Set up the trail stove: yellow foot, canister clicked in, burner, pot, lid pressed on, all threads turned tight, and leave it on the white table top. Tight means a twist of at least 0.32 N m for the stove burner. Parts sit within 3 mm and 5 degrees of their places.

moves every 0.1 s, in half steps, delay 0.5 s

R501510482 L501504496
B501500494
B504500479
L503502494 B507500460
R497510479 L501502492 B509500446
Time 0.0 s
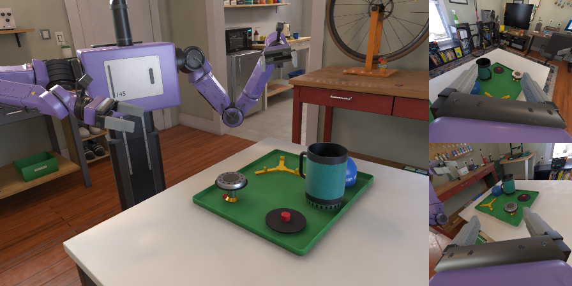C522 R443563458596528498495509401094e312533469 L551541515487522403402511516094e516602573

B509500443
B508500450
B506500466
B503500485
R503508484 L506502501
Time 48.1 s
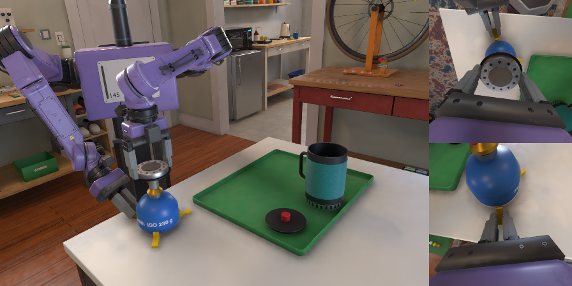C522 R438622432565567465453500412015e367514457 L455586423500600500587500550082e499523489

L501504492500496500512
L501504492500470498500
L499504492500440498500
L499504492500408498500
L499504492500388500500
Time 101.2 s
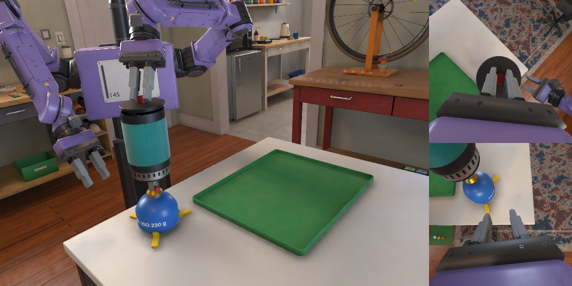C522 R419594428548580465442499419040e355486476 L455541420492585448401499515020e517506505

L501504494
hold
hold
hold
hold
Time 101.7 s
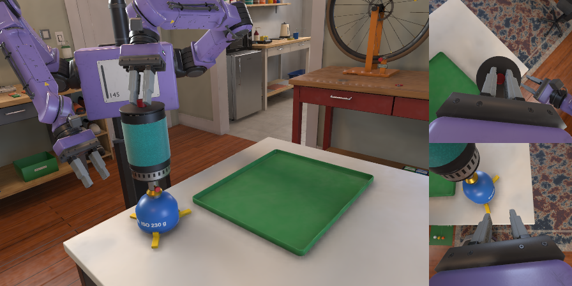C522 R419594428548580465442499419040e355486476 L455543420492585448401499515020e517507505

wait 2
L499506494e514492516
L499510494
L501514492
L502520490
L502526490
L504530488
L504530488
L504532488
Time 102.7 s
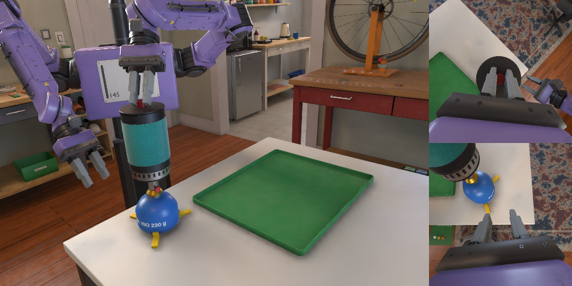C522 R419594428548580465442499419040e355486476 L455543420492585448401500515020e517508504

hold
hold
L502520490
L501510492
L501506494
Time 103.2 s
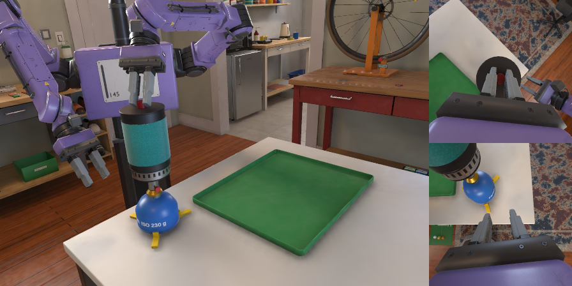C522 R419594428548580464442499419040e355486476 L455543420492584446401500514020e518508504

L501504496504500501530
L501504496
hold
hold
L501500496
L500492498
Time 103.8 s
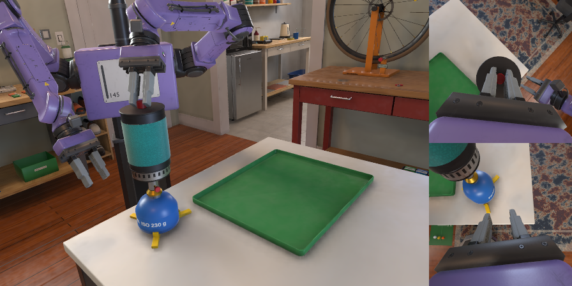C522 R419594428548580465442499419040e355487476 L455543420492584447401500515021e518508505

L501480504
L503462517
L506450535
L511448559504502499500
L513452579507502497500
L514464587509502497500
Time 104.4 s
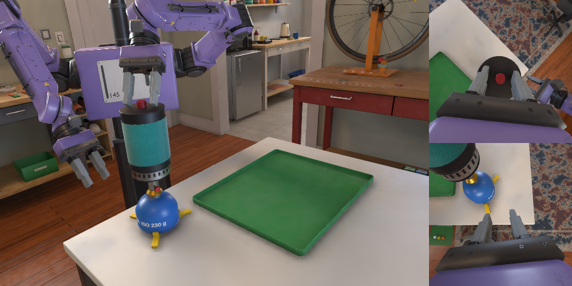C522 R419594428548580465442499419040e355486476 L455543420492585448401499514050e518507505

L515474583509500497500
L512486565508500499500
L507492544
L503498521
hold
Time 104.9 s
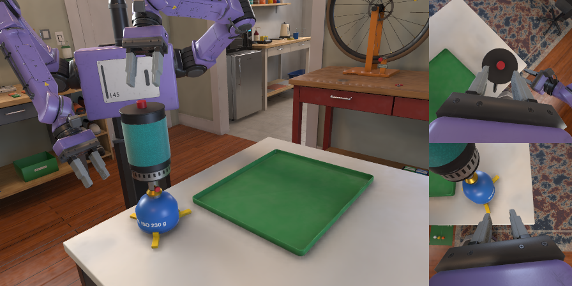C522 R419594428548580465442499419040e355486476 L457532433492586449401500515050e522502514

hold
hold
hold
hold
L498502498
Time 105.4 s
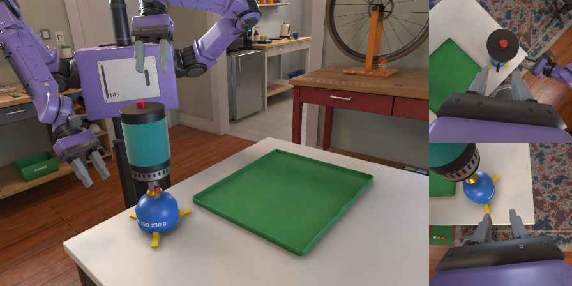C522 R419594428548580465442499419040e355486476 L459528445493588452401500515050e526500519

hold
hold
hold
hold
hold
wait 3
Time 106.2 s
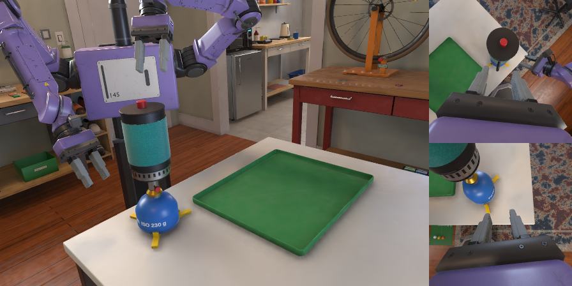C522 R419594428548580465442499419040e355486476 L459529445493588453401500515050e526500519

hold
hold
hold
hold
hold
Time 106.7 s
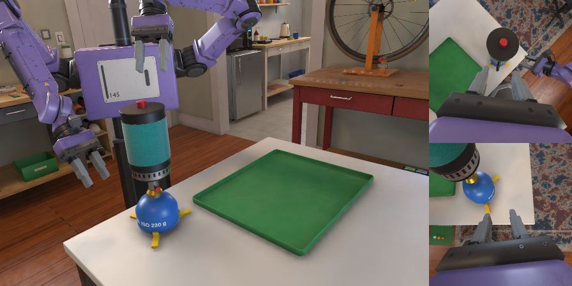C522 R419594428548580465442499419040e355486476 L459529445493588453401500515050e526500519

hold
hold
hold
hold
hold
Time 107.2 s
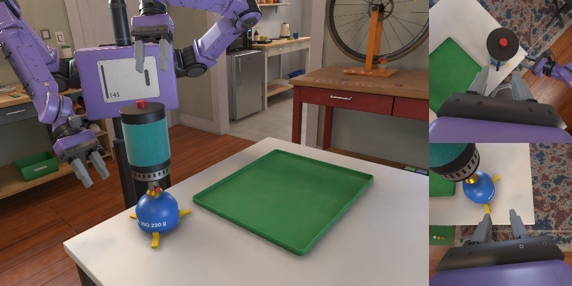C522 R419594428548580465442499419040e355486476 L459529445493588453401500515050e526500519

done
